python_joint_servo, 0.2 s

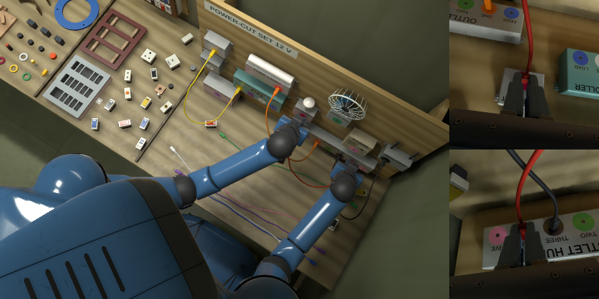R joints 10 8 88 6 -58 -10, 616 -286 93, 63 -1 -78, 1 100 0, 10. L joints -36 22 91 -24 -77 33, 614 -64 232, 69 0 -72, 1 100 1, 10. Torso joints 756. Base. Camera 98 -121 1530, 23 15 -96, 53 -85 -1
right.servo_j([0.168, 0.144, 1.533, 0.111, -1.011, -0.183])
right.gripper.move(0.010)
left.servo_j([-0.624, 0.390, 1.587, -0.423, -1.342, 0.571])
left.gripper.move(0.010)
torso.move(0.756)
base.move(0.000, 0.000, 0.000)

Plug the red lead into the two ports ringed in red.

right.servo_j([0.169, 0.163, 1.520, 0.118, -1.004, -0.192])
right.gripper.move(0.000)
left.servo_j([-0.613, 0.409, 1.568, -0.421, -1.328, 0.565])
left.gripper.move(0.000)
